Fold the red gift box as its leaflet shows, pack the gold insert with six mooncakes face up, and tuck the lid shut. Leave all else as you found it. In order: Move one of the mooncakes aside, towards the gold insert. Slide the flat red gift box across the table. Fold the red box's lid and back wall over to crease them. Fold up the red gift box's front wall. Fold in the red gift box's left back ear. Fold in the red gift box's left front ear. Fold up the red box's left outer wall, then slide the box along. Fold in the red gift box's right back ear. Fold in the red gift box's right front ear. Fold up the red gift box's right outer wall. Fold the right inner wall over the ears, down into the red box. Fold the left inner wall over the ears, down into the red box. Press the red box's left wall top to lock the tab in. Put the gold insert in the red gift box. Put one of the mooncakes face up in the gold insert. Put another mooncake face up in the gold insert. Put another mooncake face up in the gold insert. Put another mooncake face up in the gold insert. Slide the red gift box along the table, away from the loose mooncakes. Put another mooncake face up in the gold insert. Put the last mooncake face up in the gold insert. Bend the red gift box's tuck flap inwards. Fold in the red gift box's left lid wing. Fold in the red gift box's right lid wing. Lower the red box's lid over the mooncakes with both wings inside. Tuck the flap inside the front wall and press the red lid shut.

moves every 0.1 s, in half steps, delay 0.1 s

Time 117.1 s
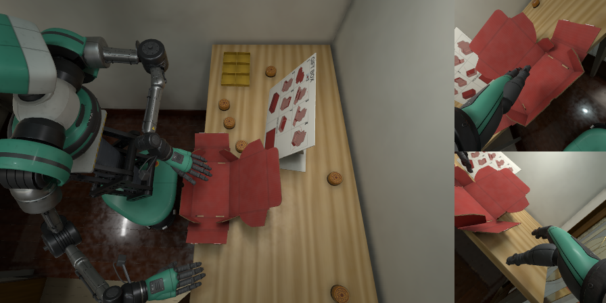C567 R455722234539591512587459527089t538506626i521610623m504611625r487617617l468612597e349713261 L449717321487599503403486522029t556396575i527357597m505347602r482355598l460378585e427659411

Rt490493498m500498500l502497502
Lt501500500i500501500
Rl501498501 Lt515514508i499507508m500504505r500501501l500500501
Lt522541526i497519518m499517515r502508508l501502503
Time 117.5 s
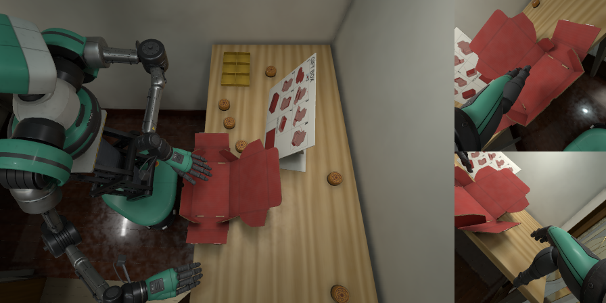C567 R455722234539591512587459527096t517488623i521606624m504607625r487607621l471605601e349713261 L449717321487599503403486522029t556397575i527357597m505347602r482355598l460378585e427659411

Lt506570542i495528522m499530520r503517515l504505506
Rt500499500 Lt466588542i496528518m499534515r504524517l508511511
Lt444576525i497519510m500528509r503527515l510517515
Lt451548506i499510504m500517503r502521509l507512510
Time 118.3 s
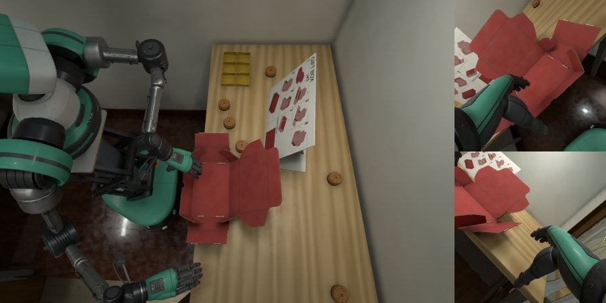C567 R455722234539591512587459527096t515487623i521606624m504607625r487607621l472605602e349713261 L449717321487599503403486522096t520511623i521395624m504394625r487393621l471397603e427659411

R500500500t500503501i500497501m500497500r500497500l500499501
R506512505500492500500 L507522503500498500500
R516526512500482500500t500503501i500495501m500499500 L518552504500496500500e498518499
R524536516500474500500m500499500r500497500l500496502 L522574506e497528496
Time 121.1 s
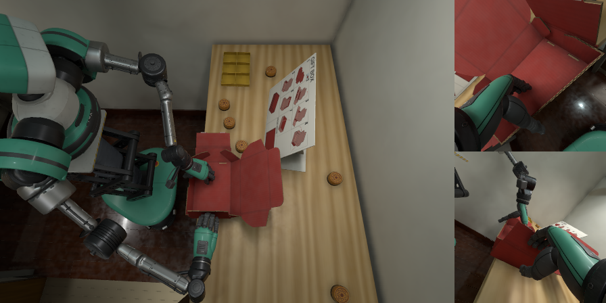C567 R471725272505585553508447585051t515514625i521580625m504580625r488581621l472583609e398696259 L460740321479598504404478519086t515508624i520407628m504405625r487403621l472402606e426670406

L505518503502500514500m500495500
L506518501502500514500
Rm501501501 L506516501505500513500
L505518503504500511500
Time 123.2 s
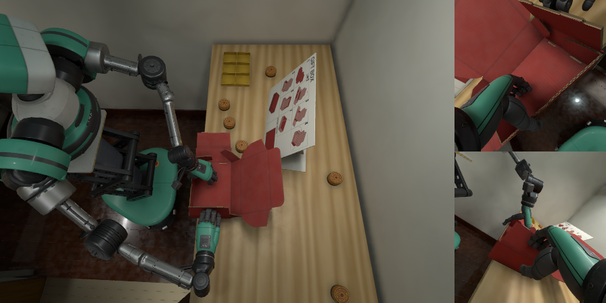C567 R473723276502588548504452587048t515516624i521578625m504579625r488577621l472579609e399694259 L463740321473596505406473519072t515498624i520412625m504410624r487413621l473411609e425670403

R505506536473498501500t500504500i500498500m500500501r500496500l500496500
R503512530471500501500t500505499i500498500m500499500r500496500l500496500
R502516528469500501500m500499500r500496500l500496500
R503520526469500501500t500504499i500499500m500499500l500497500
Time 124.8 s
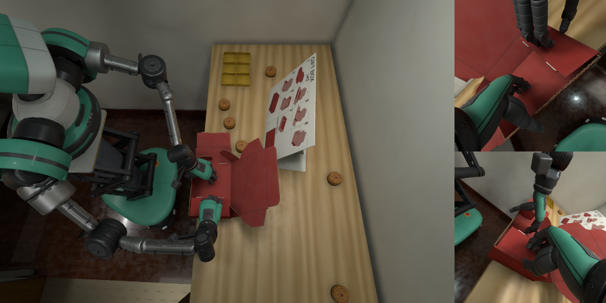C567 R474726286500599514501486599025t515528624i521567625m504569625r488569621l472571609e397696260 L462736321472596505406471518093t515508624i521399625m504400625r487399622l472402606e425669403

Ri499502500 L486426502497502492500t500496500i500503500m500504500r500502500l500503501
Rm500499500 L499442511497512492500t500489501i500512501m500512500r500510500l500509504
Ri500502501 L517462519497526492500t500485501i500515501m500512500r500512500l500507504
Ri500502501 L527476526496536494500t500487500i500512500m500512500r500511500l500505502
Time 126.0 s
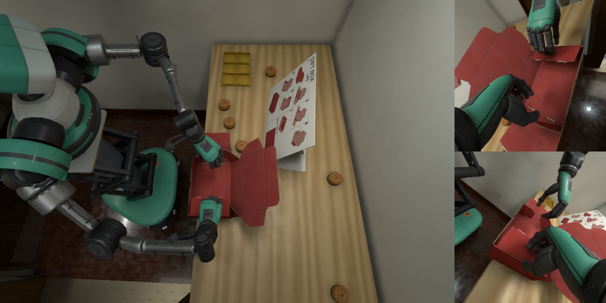C567 R474726286500599514501486599028t515526624i521568625m504568625r488569621l472571609e397696260 L473718334492599507427489568036t515479625i521428625m504427625r487426622l473424609e426663425

L535506530495538491500t500499500i500501500m500501500l499500500
L534506532495538491500t500497500i500501500r500501500l499500500
L534506532495536491500t500496499i500502500m500501500
Ri500503501 L534506532495536491500t499500500i500499500m499500500l500501500
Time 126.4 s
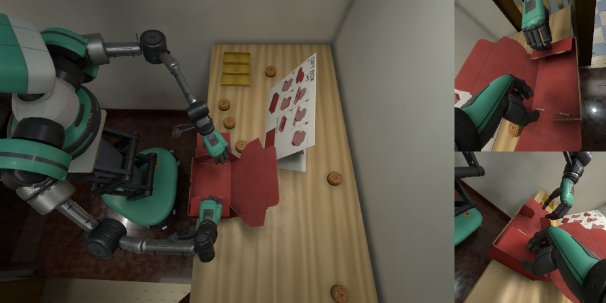C567 R474726286500599514501486599028t515526624i521568625m504568625r488569621l472571609e397696260 L480719340499600505447495585033t515477624i521430625m504429625r487428622l472426609e425664429

L533508529495538491500t500501500
L535508530495538491500l501500500
L533506529494536493500
L523504522498524495500
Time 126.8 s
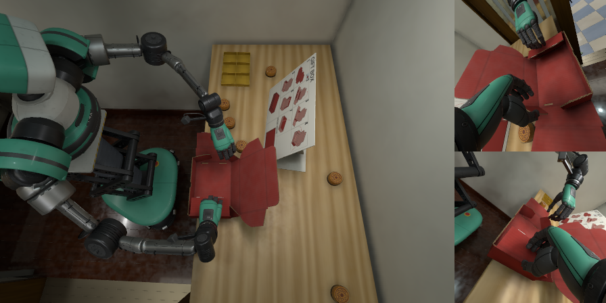C567 R474726286500599514501486599028t515526624i521568626m504568625r488569621l472571609e397696260 L487720346505600501470501595033t515477624i521429625m504429625r487428622l472426609e423668431

hold
hold
L501500498500500500500
hold
hold
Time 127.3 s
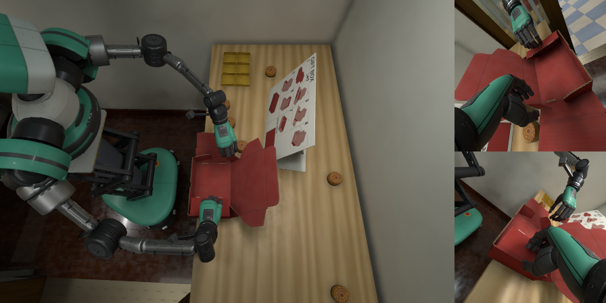C567 R474726286500599514501486599028t515526624i521568626m504568625r488569621l472571609e397696260 L489720347507600500477502597034t515477624i521429625m504429625r487428622l473426609e423669431

Ri501504500 L503524499r500502500l500502500
L505546498501502503500t500493499i500504500m501502500r500504500l500504500
L507558499t500499500i500502500r500502500l500501500
L505548498t500497500m500501500r500504500l500504500
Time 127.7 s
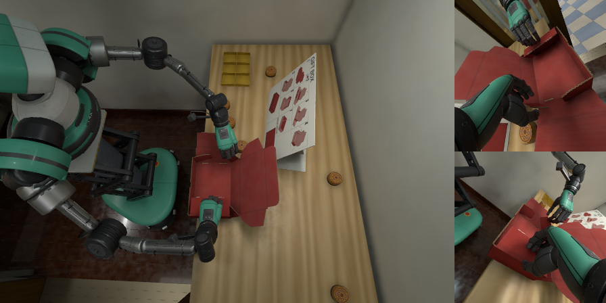C567 R474726286500599514501486599028t515526624i521568625m504568625r488569621l472571609e397696260 L489726347506600500478501597029t515474624i521430625m504430625r487431622l473429609e423671429

Ri500503501 L502530496t501487497i500507498m500504499r500504500l500505500
L499512493t500497500i500505500m500505500r500505500e502498496
L499500493t500504501r500501500l500505500
Li500501501m500504500l500506500
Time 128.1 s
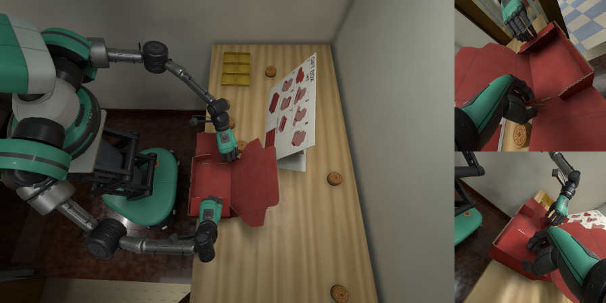C567 R474726286500599514501486599028t515526624i521568625m504568625r488569621l472571609e397696260 L489731346506600500478501598020t515470623i521436625m504434625r487434622l472433609e423674427

Ri500503501 L499500497i500504500m500504500l500506500
Li500505500m500504500l500506500
L499500497i500505500m500504500l500506500
L497502496501500498500i500504500m500504500l500506500
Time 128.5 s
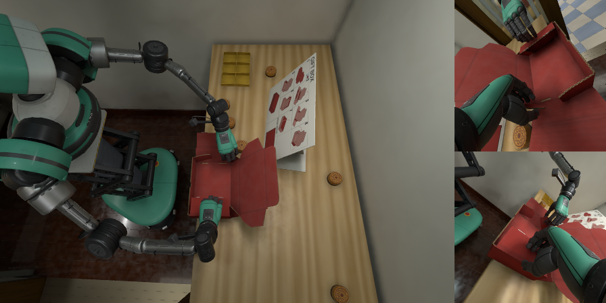C567 R474726286500599514501486599028t515526624i521568625m504568625r488569621l472571609e397696260 L489731346506600500478501598021t515475624i521440625m504439625r487434622l472441610e423673426

L485506489500500491500i500505500m500504500l500505500
L474512485501500485500i500505500m500504500
L466518484500500482500i500505500m500504500
L467524486500500482500i500505500m500504500
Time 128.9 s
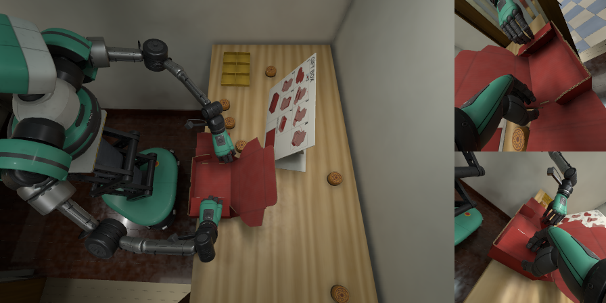C567 R474727285500599514501486599028t515526624i521569625m504568625r488569621l472571609e397696260 L486732343513599500478503597016t515476624i521445625m504444625r487434622l470447610e423673429

L467532491500500482500m500505500
L470536497501500485500t500489498i500505498m500502499r500502499l503499500
Ri500502501 L482530500t502474493i499512495m500505498r500503499
L496520503500500504500t504464486i499517492m500507496r500504499l501499501
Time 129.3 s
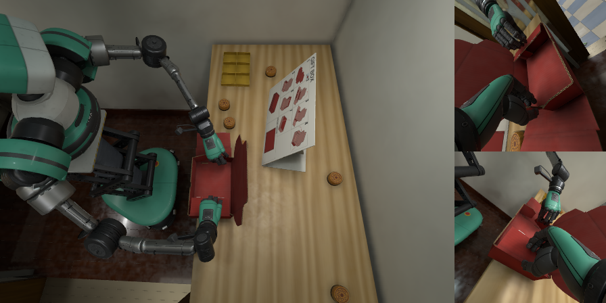C567 R474727286500599514501486599028t515526624i521569626m504569625r488569621l472571609e397696260 L481735341527596499479507597006t515471624i520452624m504449624r487435621l472450608e420674435

Lt504468486i499515493m500508496r500504499l500502501
L506514505i499517491m501511494
Ri500501500 Lt504470486i499519490m502512494r500502500
Lt503469485i498520490m502512494r500502500
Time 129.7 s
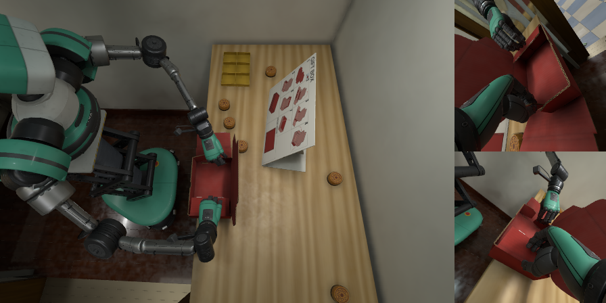C567 R474727285500599514501486599029t515526624i521570626m504569625r488569621l472571609e397696260 L481735341527596499479507598000t516464623i520453624m504449625r487440620l473451609e420675435

Ri500499500 Li498519490l499500500
hold
Lt504468485m497510495r501502500
hold
R504508497
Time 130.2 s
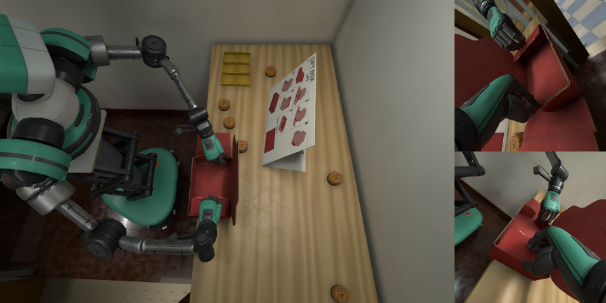C567 R474727286500599514501486599028t515526624i521569626m504569625r488569621l472571609e397696260 L481735341527596499479507598000t516465623i521454624m508451625r488442620l473451608e420675435

R503512495502502501500i500499499
R503516495 Lm497511494r500501500
R503518495
R503518495
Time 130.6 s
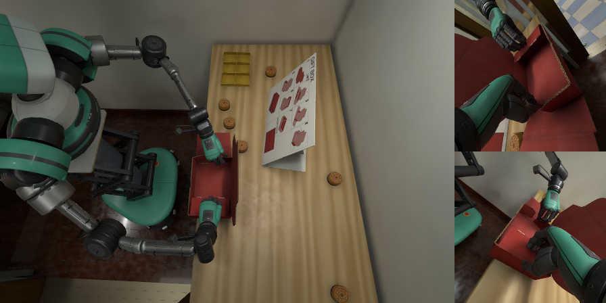C567 R474728285501599515502485599029t515526624i521569625m504569625r488569621l472571609e397697260 L481735341527596499479507598000t515465623i521454624m505450625r488443620l473451608e420675435

R502520496i500499500m500499500 Li498517491m502510495r500501500
R503520499m500498500
R503522499497500501500m500497500
R503520499495500502500 Lm499511494r500502500
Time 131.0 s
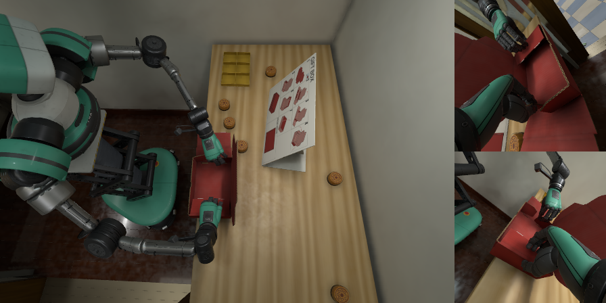C567 R474730285501599515502485599029t515525625i521568625m504570625r488569621l472571609e397697260 L481735341527596499480507598000t515465623i521454624m506450625r488444620l473452608e420675435

R503520499t499500500
R503520499495500502500m500498500
R503520499495500502500
R503520499493502501500
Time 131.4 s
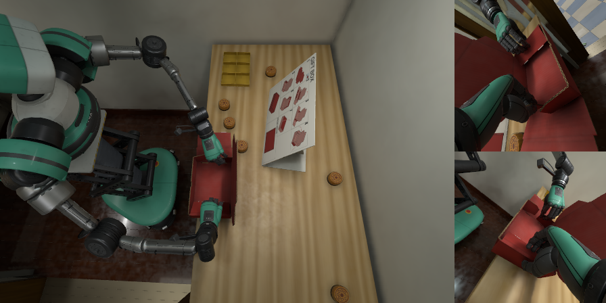C567 R474733285500599512501488599028t515525625i521568625m504568625r488569621l472571609e397698261 L481735341527596499480507598000t515465623i521454624m502450625r488445621l472452608e420675435

R503520499493502501500
R501520498
R501520498495500502500t501500500
R501518498495500502500i500501500
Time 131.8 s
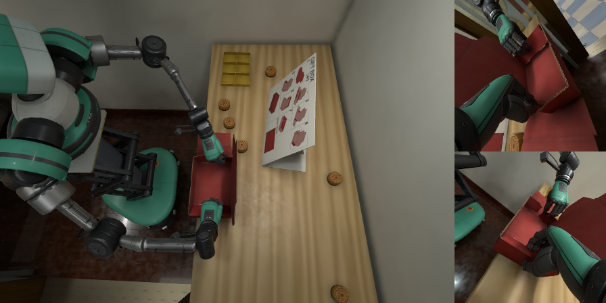C567 R474736285500600509502491600028t515525625i521568625m504568625r488569621l472571609e396698261 L481735341527596499480507598000t515465623i521454624m502450625r488445621l472452608e420675435

R503518499493500501500
R503518499
R503518499496500500500
R501518498495500502500m500500501 Lm503512493r500502499
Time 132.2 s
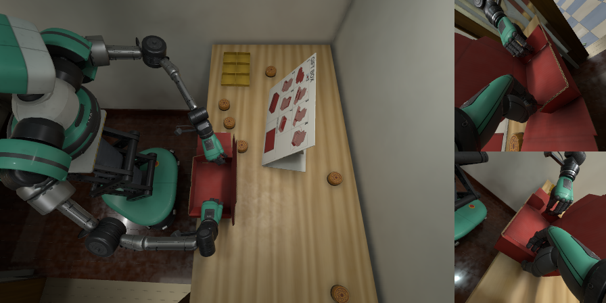C567 R474738285500600506501494600029t515525625i521569625m504568625r488569621l472571609e396698261 L481735341527596499480507598000t515465623i521454624m502450625r488445621l472452608e420675435

R501518498495500502500
R503518499495502502500i500499500
R503518499496502500500m500499500
R501518498494500499500
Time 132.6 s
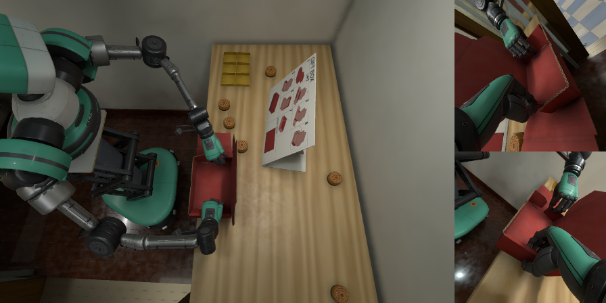C567 R474741285500600503502497600029t515525625i521569625m504569626r488569621l472571609e396699261 L481735341527596499480507598000t515465624i521454624m505450625r488445620l472452608e420675435

R501514498496500500500t500506500i500501500m500498499r500496500l501495500
R504508497
Rt500503500r500496500l500495500
R504504497t501511497i500494499m500496499r500499500
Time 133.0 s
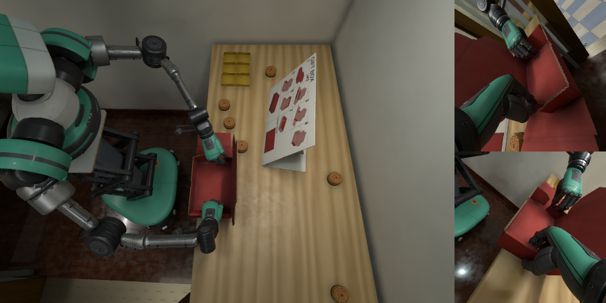C567 R474742285500600500502500600026t515528625i521570625m504568625r488566622l473567609e396699262 L481735341527596499480507598000t515465624i521454624m505450625r488445620l472452608e420675435

R502504496t502524491i500486497m500492498r500497499
R503504495502500501500t504534484i499481494m500489496r500495499
R503502495506500501500t503531486r500494498
R503500495506500501500t503530486i499483494m501489496l500498500
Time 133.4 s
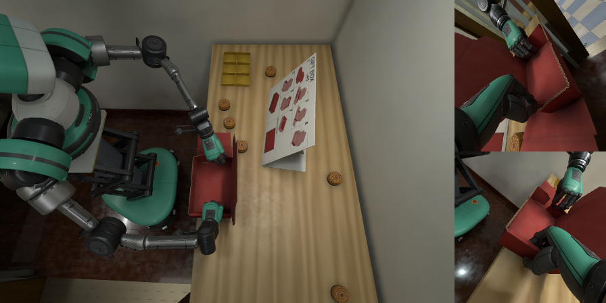C567 R474743284500600501502499600016t516534623i521564624m504565624r488564621l472565609e396699261 L481735341527596499479507598000t515465623i521454624m505450625r488445620l472452608e420675435

R502500496507500499500t503527488r500495499
R504500497507500499500t503523490i500486496m501492498l500497500
R503500499506500501500r500496499l501497500
Rt503521490i500485495m500492497r501495499
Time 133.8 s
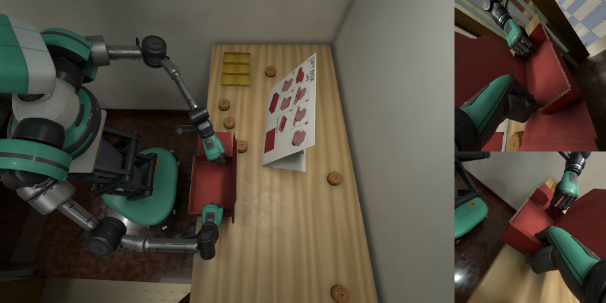C567 R474743283500600506501494600004t516541621i521560624m505560624r487561621l472563609e396699261 L481735341527596499479507598000t515465623i521454624m505451625r488446620l472453608e420675435

Rt503523490i499484494m500490497l500497500 Li498519490m500512492r500501500
hold
Rt503524489r500494498
Rt503525488i500484494m500490496l501498500
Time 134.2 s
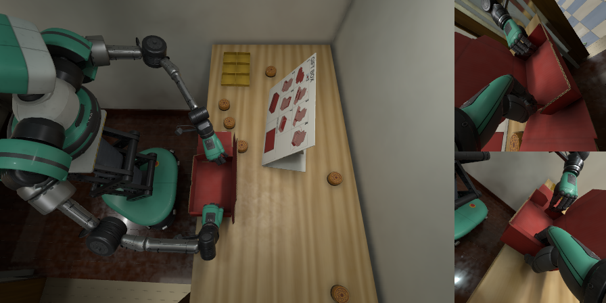C567 R474743283500600507501493600004t516541622i521559624m504559625r488559621l472560609e396699262 L481735341527596499479507598000t515465623i520454624m504451625r488446620l472453608e420675435

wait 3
R501500498i498484493l501497499
hold
hold
L502500501500500500500r500502500l502498501
hold
R501500498
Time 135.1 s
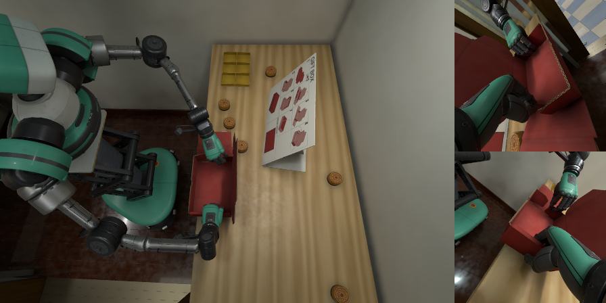C567 R474743283499600507501493600004t515540622i520559624m504559625r487559621l472559609e396699262 L481735341528596499480507598000t515465623i520454624m504450625r488446621l472453608e420675435

Lr501503499
hold
Rt502519492i500488495m500493497r501496498l501499500 L500502500t503476491i499514493m501510495r500502499
Rt501507498i500496499m500498499r500499500l500499500 L499508502500498504500t501491497i500505498m500503498r500501500l501500500
Rt500499500i500501500m500501500r500501500l500501500 L498512504501498507500t500501500i500499500m500499500r500499500l500499500
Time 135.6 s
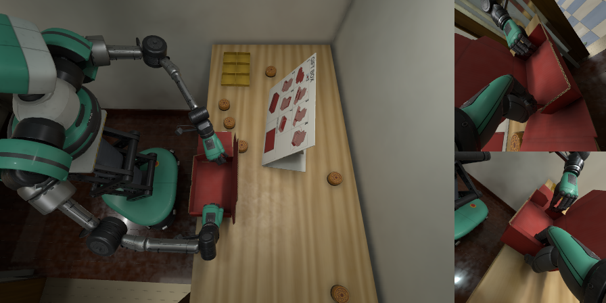C567 R474743283499600507501493600004t515540622i520559624m504559625r488559621l472559609e396699262 L482735341527596499479507598000t515465624i520454624m503450625r488446621l472453608e420675435

Rt500499500i500501500m500501500r500501500l500501500 L499514506r500498500
Rt500498500i500502500m500502500r500502500l500502500 Lt500501500i500498501m500498500r500497500l499498500
Rt500498500i500502500m500502500r500502500l500502500 Lt501501500i500497501m500497500r500497500l500497501
Rt500492500i500506500m500505500r500505500l501507500 Lt501503499i500491501m500493500r500494500l500490501
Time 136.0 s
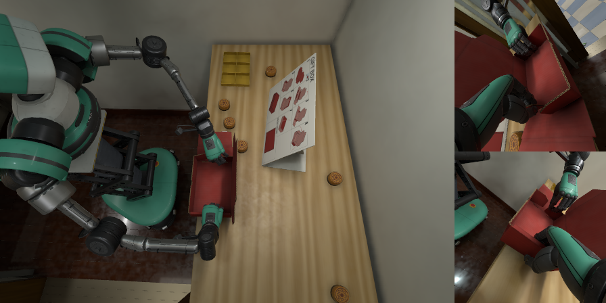C567 R474743283500600507501493600008t515538623i520561625m503561625r488561621l472561610e396699262 L481735341526597499479506598003t514469624i520452625m503449625r488445621l472452608e420675435

Rt500490501i500507500m501506500r500506500l501508500 L499512502t501509500i500485501m501488500r500491500l501477502
Ri501505500 Lt500510500i500483500m501487500r500490500l502474501
Rt500495501i501501500m500502500 Lt500505500i500488499m500490500l502477500
Rt500497501 Lt500500501m500494500r500496501l501493500
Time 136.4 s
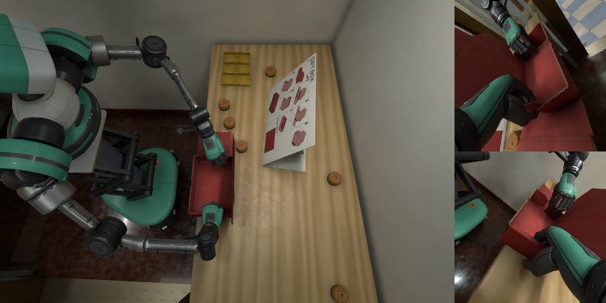C567 R474743283500600507501493600024t515529623i520568625m504567625r487567621l473569610e396699261 L481737342525597500478506597023t515476624i521438626m504437625r488435621l473433609e420675435

Lt500498500i500497500l499502501
Rl500501500 Ll498504501
R500498500 L500498500t500499500
R500498500 L500498500
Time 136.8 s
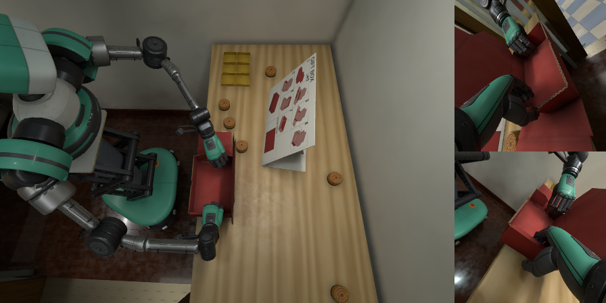C567 R474743283500600507501493600027t515526624i521568625m504568625r487568621l473570610e396699261 L481737342524597500478506597030t515476624i521432625m504431625r488431622l473428609e420675435

Ri500500501
hold
L500498500
R500498500
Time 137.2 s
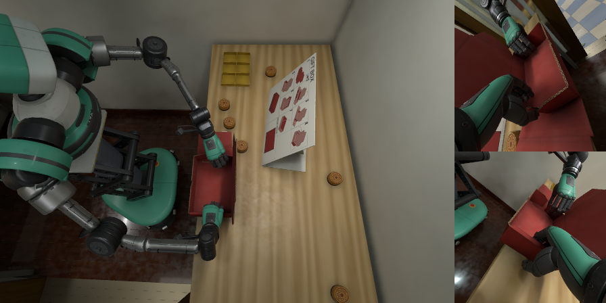C567 R474743283500600507501493600027t515526624i521568626m504568625r487568621l473570610e396699261 L481736342524597500478506597030t515476624i521431625m504431625r488431622l472429609e420675435

L500498500
hold
hold
hold
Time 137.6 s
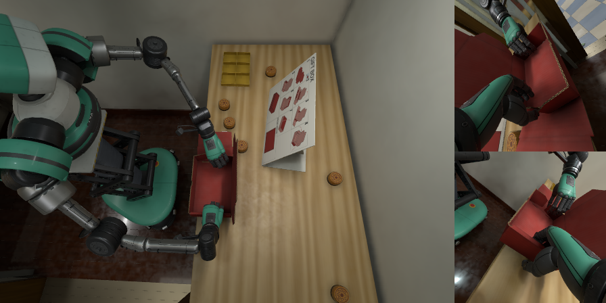C567 R474742283500600507501493600027t515526624i521568626m504568625r487568621l473570610e396699261 L481736342524597500478506597030t515476624i521431625m504431625r488431622l472429609e420675435

hold
R497498501
hold
hold
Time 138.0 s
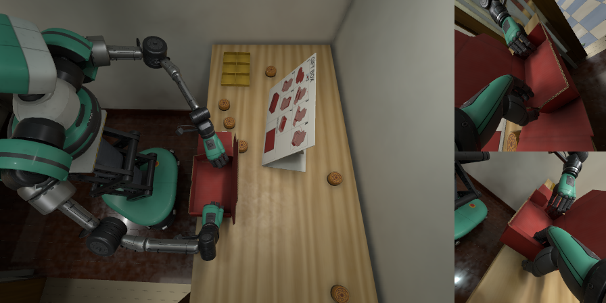C567 R474742283500600507501493600027t515526624i521568626m504568625r487568621l473570610e396699261 L481736342524597500478506597030t515476624i521431625m504431625r488431622l472429609e420675435

hold
R496468503496504500500 L500458500t500503500i500497500m500498500r500497500l500497500
R495436506492506498500 L497418505498498499500t500504500i500496500m500496500r500496500l500496500
R494414508489508499500 L493402530490496502500t500509500i500491500m500491500r500491500l500491500
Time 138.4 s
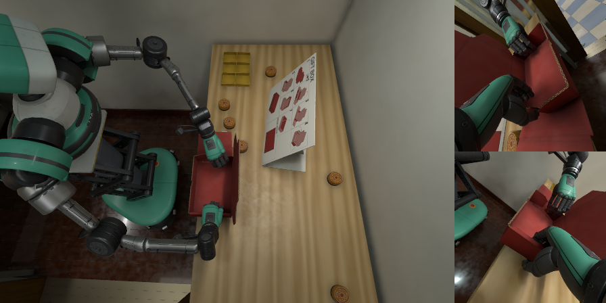C567 R474741283499600506502494600027t515526624i521568626m504568625r487568621l473570610e396699261 L481735342524597500478505597031t515477624i521431625m504431625r488431622l472428609e420674435

R492420507491506500500t500503500i500496500m500497500r500498500l500497500 L483424563482494505500t500509500i500491500m500490500r500490500l501492500
R496448505t500505500i500493500m500495500r500496500l500495500 L481444586477492507500t500506500l500493500e454488593
Rr500496500l500495500 L483462596474492508500l500497500e444494595
Rt500504500i500493499m500495500r500496500l500494500 L486486600476492509500
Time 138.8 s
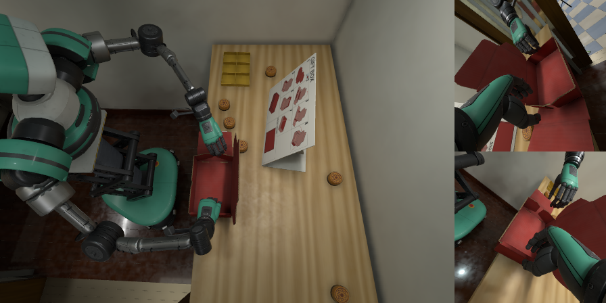C567 R473726284501600500506500600021t515528624i521564626m504565625r487566621l473568610e395696258 L479718351523597491475515596050t515486625i521421625m504420625r488420622l473419609e416670448

R500504500t500504500i500493499m500495500r500496500l500494500 L489510603476492509500
R502502501500502500500t500504500i500494500m500495500r500496500l500494500 L491524602477490507500
R500504500t500504500i500496500m500495500r500496500l500494500 L491530602477490507500
R500506500t500504500i500495500m500495500r500495500l500494500 L491532602477492507500
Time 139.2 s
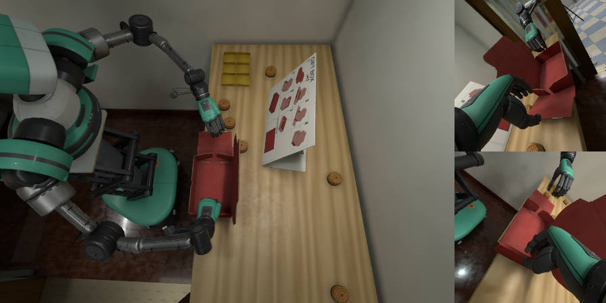C567 R473726284500600500507500600009t515533624i521556625m504559625r487561621l472560610e395697258 L476718371519595476468529590052t515487625i521420625m504419625r488419622l472417609e402672464

R500506500t500504500m500495500r500495500l500494499 L492530596477492507500
R500508500t500505500i500497500m500495500r500495500 L497522563
R500512500t500505500m500496500r500495500l500498500 L499510526495498502500
R500514500t500505500i500499500r500496500
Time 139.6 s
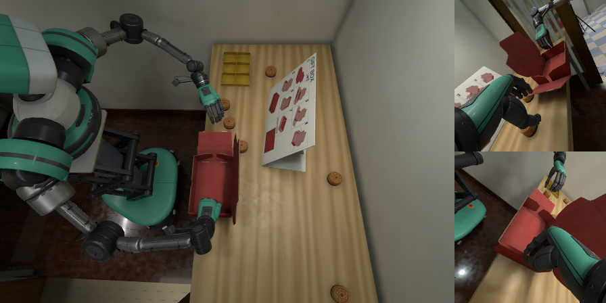C567 R473727284500600500507500600000t515538624i521551626m504553625r487555621l472553609e395697258 L474723388517591463462541583052t515487625i521420625m504419625r488419622l472417609e390676471

R499516497t501509497i500494498m500498499 L499500497
R499516497t502522491i499487495m501495498
Rt503527487i498484493m501493497r500495500l500496500
Rt502521491i498488495m501494498
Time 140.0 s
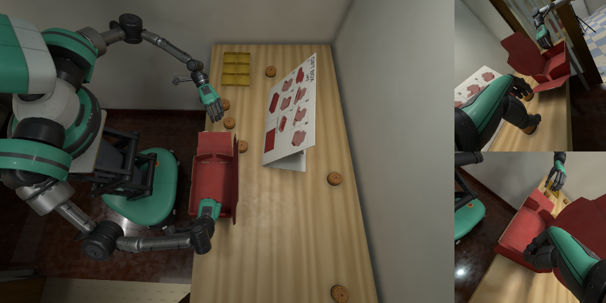C567 R473728284501600500507499600000t515541624i522550625m504551624r487551621l472553609e395697258 L474723389517591463462541583052t515487625i521420625m504419625r488419622l472417609e390676471

Rt502515494i498492497m500496499
Rt501509497i497496498m500498500r500499500
Rt501506498i499496498
hold
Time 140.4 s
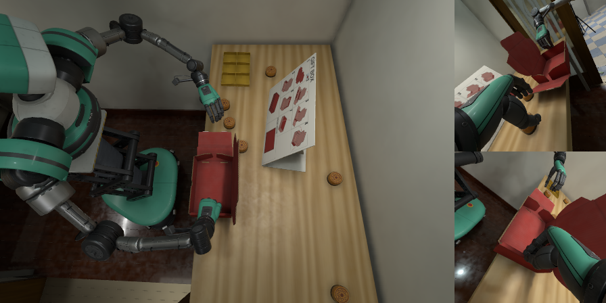C567 R473728284501600500507500600000t515541624i522549625m504550624r487547622l472549609e395697258 L474723388517591463462541583052t515487625i521420625m504419625r488419622l472417609e390677471

hold
hold
L504500497
hold
hold
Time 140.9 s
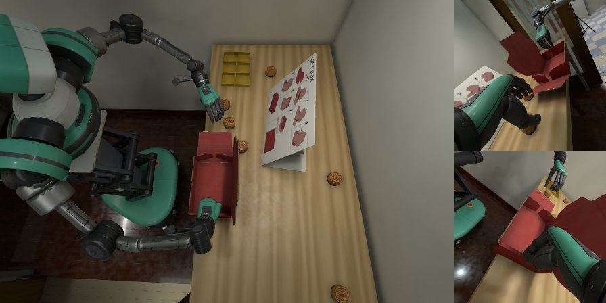C567 R473728285501600500507500600000t514540625i521548625m504549624r487547622l472549609e395697258 L475723388517591463462541583052t515487625i521420625m504419625r488419622l472417609e390677471

hold
R499512497 L502530496506500505500e510498494
L501560494512500508500
L502576492518500509500
L500572491516500508500
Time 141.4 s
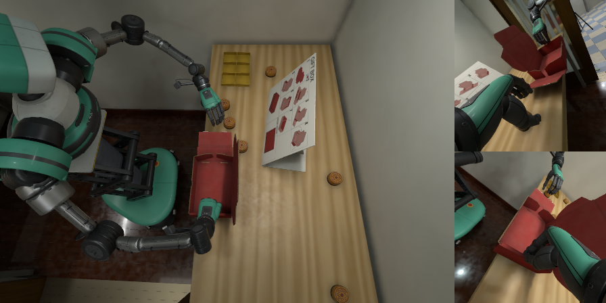C567 R473728285501600500507500600000t514540625i521548625m504549624r487547622l472549609e395697258 L474731388514594468461535585052t515487625i521420625m504419625r488419622l472417609e392677470

L501544479504500502500
L500514462489502495500
L499476451482506491500
L501456447482510491500
